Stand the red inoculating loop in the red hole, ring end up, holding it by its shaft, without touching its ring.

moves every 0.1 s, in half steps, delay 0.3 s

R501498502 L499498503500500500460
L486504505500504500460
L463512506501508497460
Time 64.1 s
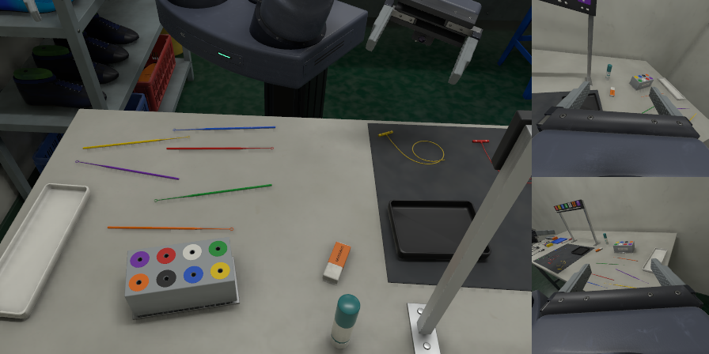C547 R417584424546518413411507454110e402507514 L545584379453522414412483544110e541501441

L439520510500516493460
L428526515500526490460
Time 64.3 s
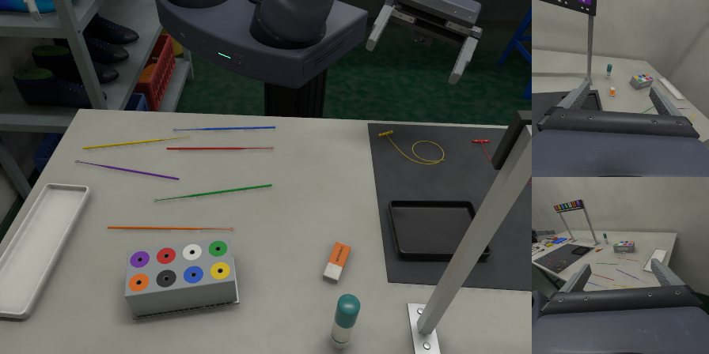C547 R417584424546518413411508454110e402507514 L545584379453522414412483544110e541501441

L420530518502532489460
L418532517501534487461
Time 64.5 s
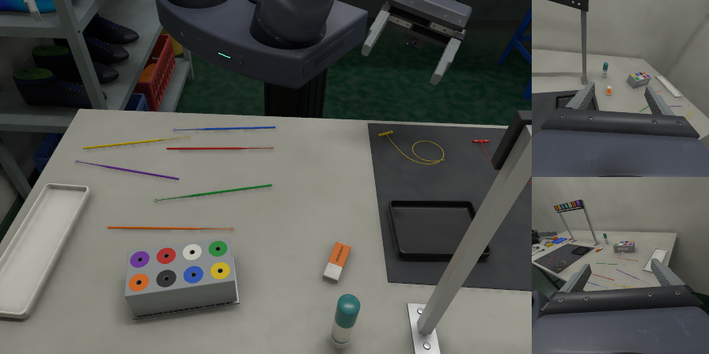C547 R417584424546518413411508454110e402507514 L540586380450523416413484547084e541501441

L415532517501534487500
L413534518501534487500
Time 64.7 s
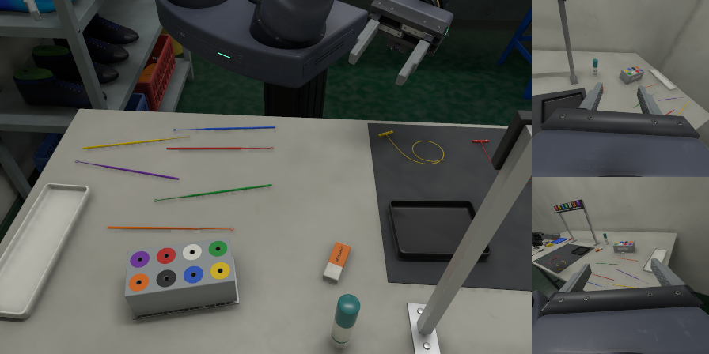C547 R417584424546518413411508454110e402507514 L532589382442526422418487556056e541501441

L411534519501534487500
L414536520504534488500
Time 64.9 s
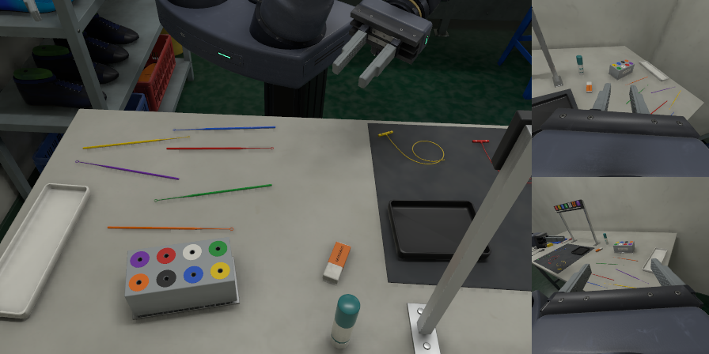C547 R417584424546518413411508454110e402507514 L523593383435529430425491566027e542501439

L416538519503536486500
L419538519501534487500
